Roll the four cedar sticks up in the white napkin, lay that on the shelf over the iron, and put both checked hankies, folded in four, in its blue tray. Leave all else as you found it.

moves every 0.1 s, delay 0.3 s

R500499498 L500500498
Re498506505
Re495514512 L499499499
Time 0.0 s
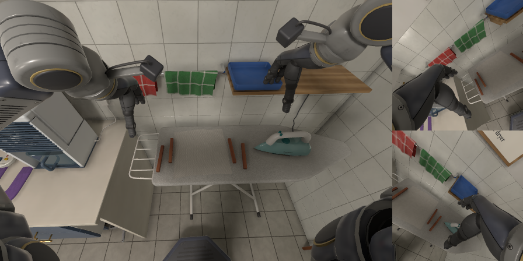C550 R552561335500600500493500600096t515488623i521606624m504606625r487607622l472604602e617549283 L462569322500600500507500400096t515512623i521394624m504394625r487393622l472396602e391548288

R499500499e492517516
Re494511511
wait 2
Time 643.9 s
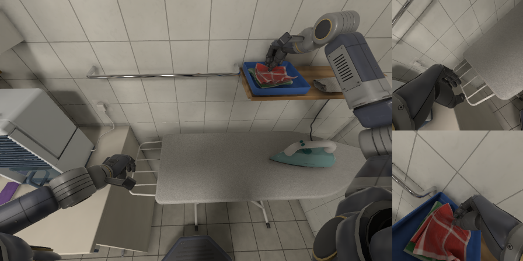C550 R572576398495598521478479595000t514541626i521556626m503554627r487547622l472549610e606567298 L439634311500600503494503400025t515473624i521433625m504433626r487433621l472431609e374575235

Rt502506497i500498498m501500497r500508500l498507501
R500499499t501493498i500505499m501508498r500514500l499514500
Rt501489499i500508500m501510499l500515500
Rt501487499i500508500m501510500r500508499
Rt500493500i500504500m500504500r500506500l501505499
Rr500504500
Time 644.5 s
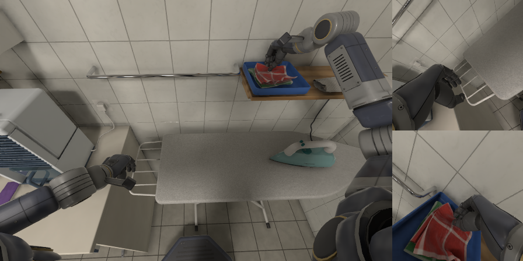C550 R572576398495598521478479595001t514540625i521557625m504556625r487554622l471556610e606567298 L439634311500600503494503400025t515473624i521433625m504433626r487433621l472431609e374575235

hold
hold
hold
hold
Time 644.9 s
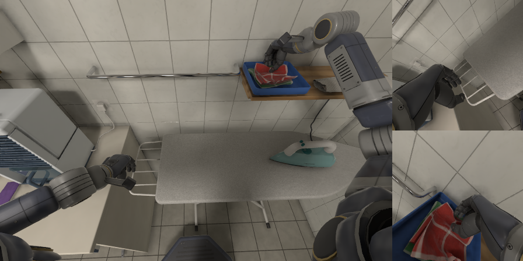C550 R572576398495598521478479595020t515529624i521564625m504565625r487564622l472566609e606567298 L439634311500600503494503400025t515473624i521433625m504433626r487433621l472431609e374575235

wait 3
R500497499
R500493499
R500489499501500500500
R499487499
R499487499
R500486498501500500500
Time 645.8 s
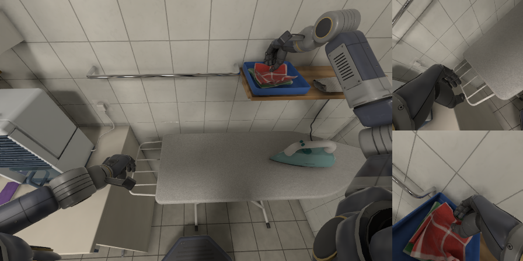C550 R572575398495598521478479595020t515529624i521564625m504564625r487565622l472567609e606566298 L439634311500600503494503400025t515473624i521433625m504433626r487433621l472431609e374575235

R501486497501501500500
R502485494501502500500
R504484490502502500500
R507483485502502501500
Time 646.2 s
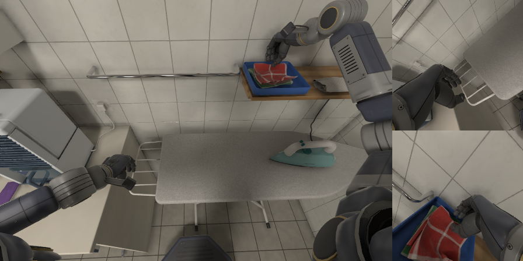C550 R572569398495597522478478595020t515529624i521564625m504564625r487565622l472567609e606564299 L439634311500600503494503400025t515473624i521433625m504433626r487433621l472431609e374575235

R509482480501502501500e510494489
R510481478501502500500e511493487
R508486482501502500500e509495489
R504494491e504497495
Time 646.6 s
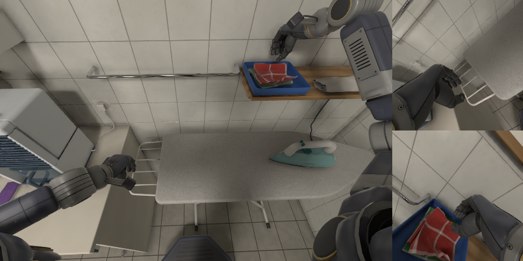C550 R574562394495597524481475595020t515529624i521564625m504564625r487565622l472567609e608561297 L439634311500600503494503400025t515473624i521433625m504433626r487433621l472431609e374575235

hold
R499499500
hold
hold
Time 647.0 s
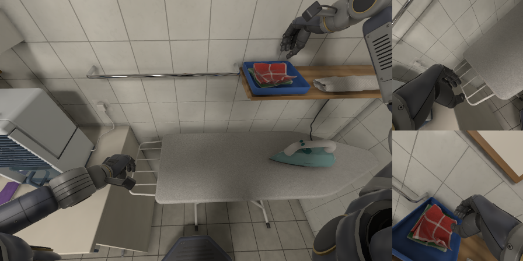C550 R577556388495597526484474595020t515529624i521564625m504564625r487565622l472567609e612559293 L439634311500600503494503400025t515473624i521433625m504433626r487433621l472431609e374574235

hold
R500499497
hold
hold
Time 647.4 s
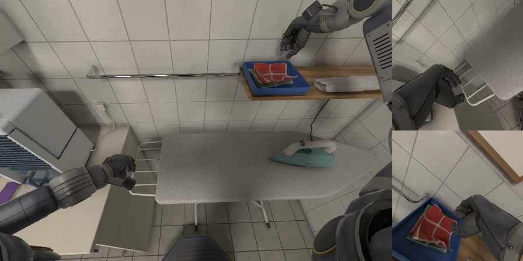C550 R577556388495597525483474595020t515529624i521564625m504564625r487565622l472567609e612559292 L439634311500600503494503400025t515473624i521433625m504433626r487433621l472431609e374574235

hold
R496504500497501499500t500505500i500496500m500496500r500495500l500495500
R492510501494501499500
R491512502493501499500i500495500m500495500r500494500
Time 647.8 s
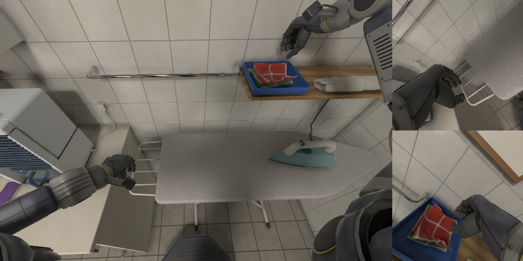C550 R577556388495597525484474595020t515529624i521564625m504564625r487565622l472567609e612559292 L439634311500600503494503400025t515473624i521433625m504433626r487433621l472431609e374574235

R492512502493502499500t500504500i500496500m500496500l500497500
R493512502493502499500t500502500i500499500m500499500
R494512503493501499500t501506498i500497499m500499499
R495512503493501499500t500501500i500499500m500499500
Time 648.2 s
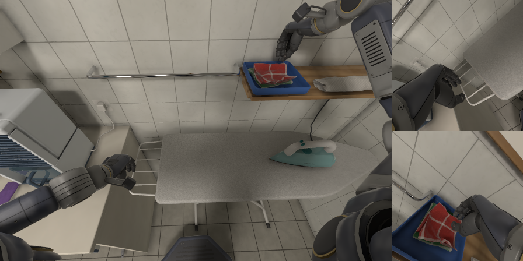C550 R574561388497599517485483597011t515534624i521560625m504560625r487559622l473562609e609558295 L439634311500600503494503400025t515473624i521433625m504433626r487433621l472431609e374574235

R495513504493501499500t500503499i500497499
R496514504493501499500t500503499i500497499m500498500
R497513505494501499500t500499501i500500501m500500501
R498512506t500500501i500501500m501500500
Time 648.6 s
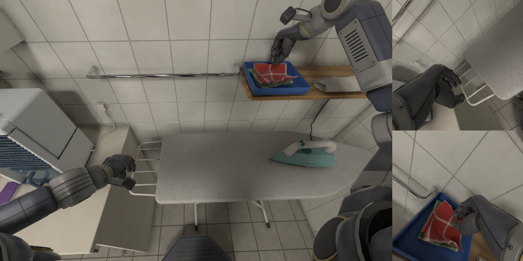C550 R571567390499600506487494599005t515538623i521557625m504558625r487558622l472560609e606556299 L439634311500600503494503400025t515473624i521433625m504433626r487433621l472431609e374574235

R499510506t500503499i500499499m500499499
R500509505t500498501i500501501m500500499
R500508505500500500500t500497501i500502501m500501500
R500507503m500501501
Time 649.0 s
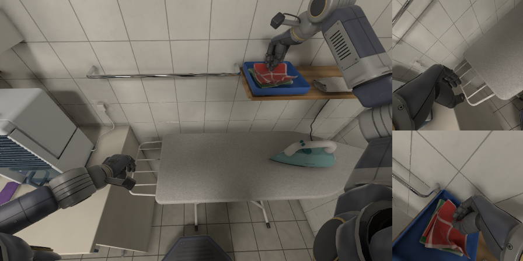C550 R570573393500600499488501599003t515538624i521556625m504557625r487558622l472560609e602556303 L439634311500600503494503400025t515473624i521433625m504433626r487433621l472431609e374574235

R500506502
R500505501
R500504499
hold
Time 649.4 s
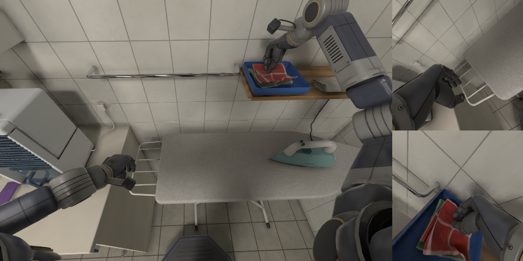C550 R570577395500600498488502599006t515537624i521557625m504558625r487558622l472560609e600558304 L439634311500600503494503400025t515473624i521433625m504433626r487433621l472431609e374574235

hold
hold
hold
hold
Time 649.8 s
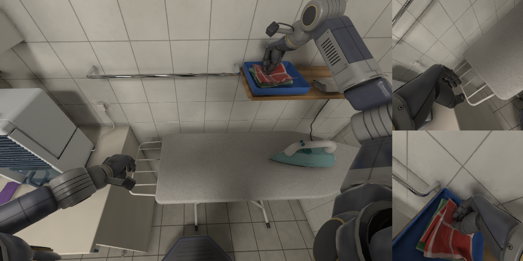C550 R570578395500600498488502599006t515536625i521557625m504557625r487558622l472560609e600559304 L439634311500600503494503400025t515473624i521433625m504433626r487433621l472431609e374574235

hold
R500500499
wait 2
R501493499
R501486499e498488501
R501484498
R502487496
R504489494
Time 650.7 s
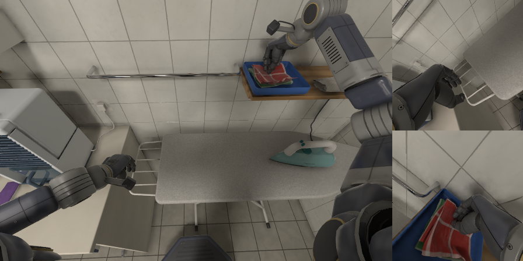C550 R570576395500600498488502599006t515536625i521557625m504557625r487558622l472560609e600559305 L439634311500600503494503400025t515473624i521433625m504433626r487433621l472431609e374574235

R507491493
R512492490
R515493486
R519495483
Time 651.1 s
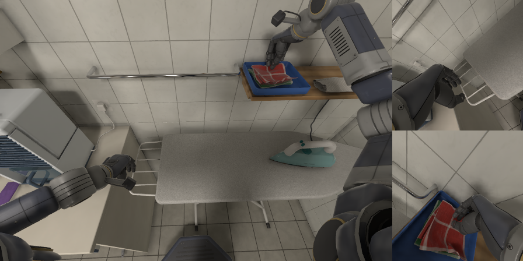C550 R571571394500600498488502599006t515536625i521557625m504557625r487558622l472560609e600555304 L439634311500600503494503400025t515473624i521433625m504433626r487433621l472431609e374575235

R519497483
R512498489
hold
R500500499
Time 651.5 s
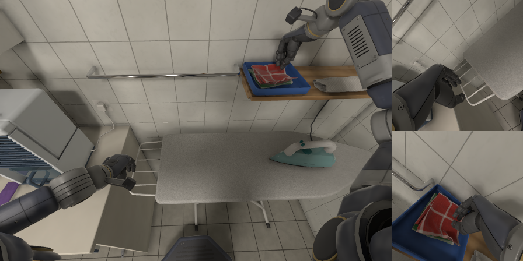C550 R579569388500600499488501599006t515536625i521557625m504557625r487558622l472560609e605555300 L439634311500600503494503400025t515473624i521433625m504433626r487433621l472431609e374575235

R499500499
R499500499
R500503503
R500507507
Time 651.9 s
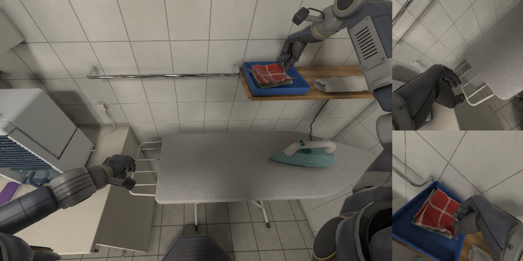C550 R581569387500600498488502599006t515536625i521557625m504557625r487558622l472560609e607556298 L439634311500600503494503400025t515473624i521433625m504433626r487433621l472431609e374575235

R499509509
R499508510
R499508510
R499508509
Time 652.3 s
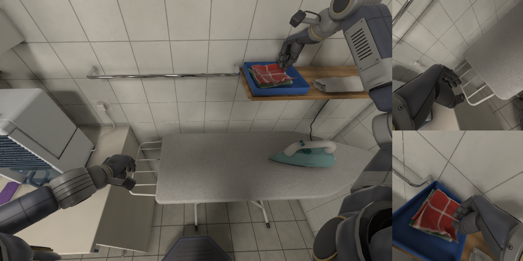C550 R581571389500600498488502599006t515536625i521557625m504557625r487558622l472560609e606556299 L439634311500600503494503400025t515473624i521433625m504433626r487433621l472431609e374575235

R499507508
R499507506
R499506504
R500505502
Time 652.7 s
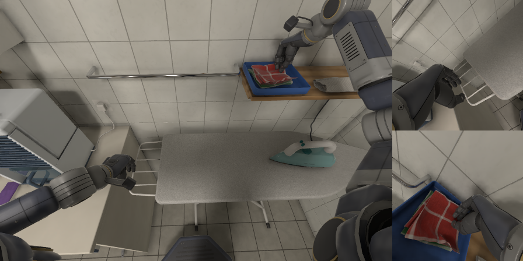C550 R580575394500600498488502599006t515536625i521557625m504557625r487558622l472560609e603557302 L439634311500600503494503400025t515473624i521433625m504433626r487433621l472431609e374575235

R500504501e500499500
R500504500
hold
hold
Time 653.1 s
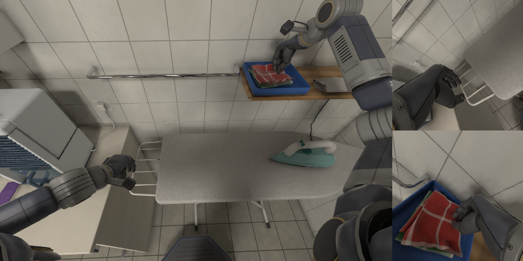C550 R580578396500600498488502599006t515536625i521557625m504557625r487558622l472560609e602559303 L439634311500600503494503400025t515473624i521433625m504433626r487433621l472431609e374575235

R500500499
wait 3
R500492498
R500485498
R500485497
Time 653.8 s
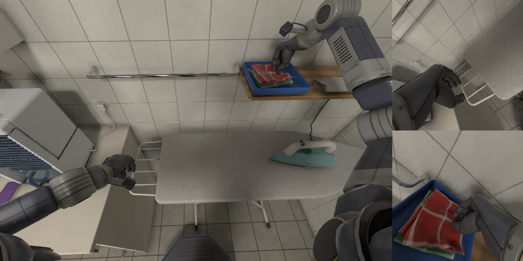C550 R580578397500600498488502599006t515536625i521557625m504557625r487558622l472560609e602558303 L439634311500600503494503400025t515473624i521433625m504433626r487433621l472431609e374574235

R501488496
R502493493
R503498488
R503500484
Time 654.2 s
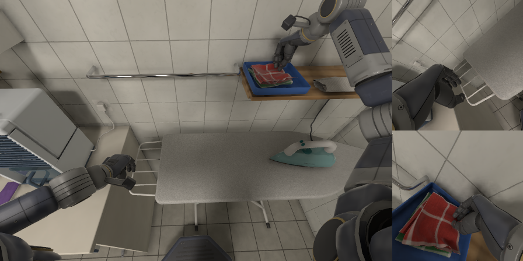C550 R580574396500600498488502599006t515536625i521557625m504557625r487558622l472560609e601556303 L439634311500600503494503400025t515473624i521433625m504433626r487433621l472431609e374574235

R504500481
R504499480
R502499481
R501502483e510503488
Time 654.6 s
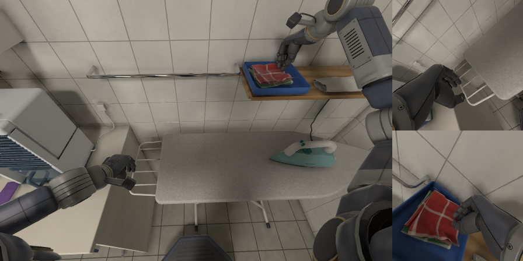C550 R581572392500600499488501599006t515536625i521557625m504557625r487558622l472560609e604556301 L439634311500600503494503400025t515473624i521433625m504433626r487433621l472431609e374574235

R501505485e508505490
R501507487e506508492
R500508489e505507493
R500507491
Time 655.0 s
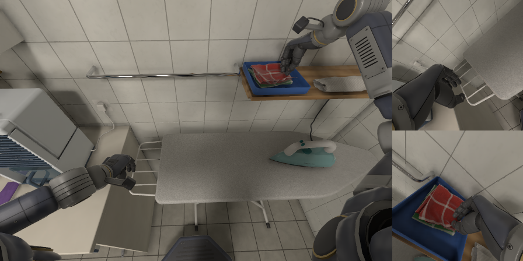C550 R582573384500600499488501599006t515536625i521557625m504557625r487558622l472560609e610559295 L439634311500600503494503400025t515473624i521433625m504433626r487433621l472431609e374574235

R501506492
R500506494
R500504495
R500502497
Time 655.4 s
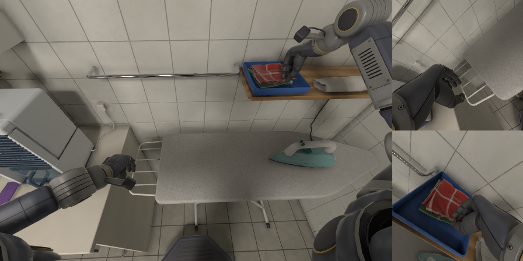C550 R583576380500600499488501599006t515536625i521557625m504557625r487558622l472560609e612562291 L439634311500600503494503400025t515473624i521433625m504433626r487433621l472431609e374575235

hold
hold
hold
hold
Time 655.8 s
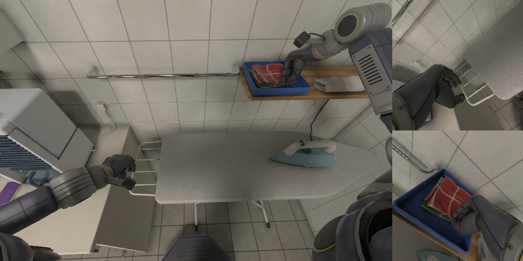C550 R583578378500600499488501599006t515536625i521557625m504557625r487558622l472560609e613564290 L439634311500600503494503400025t515473624i521433625m504433626r487433621l472431609e374575235

R500492498501500500500
R500484498503500500500
R500480498504500501500
R500480497504500501500
R500481495504500500500
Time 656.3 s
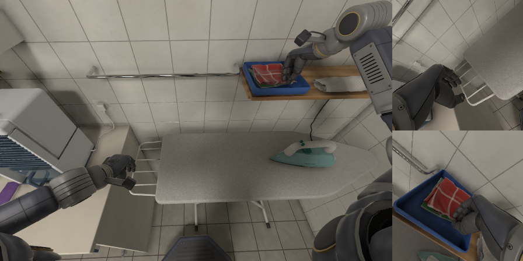C550 R583576378500600500488500599006t515536625i521557625m504557625r487558622l472560609e613563290 L439634311500600503494503400025t515473624i521433625m504433626r487433621l472431609e374575235

R500481493505500500500
R501481489506500501500e506497491
R501480485507500501500e508498487
R501481481506500501500e508498487
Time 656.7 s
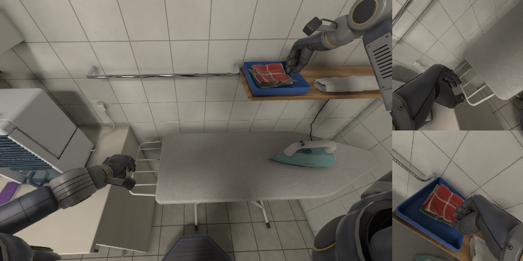C550 R583568377499600506488494599006t515536625i521557625m504557625r487558622l472560609e614561289 L439634311500600503494503400025t515473624i521433625m504433626r487433621l472431609e374575235

R501483480505500501500
R500489487503500500500
hold
hold
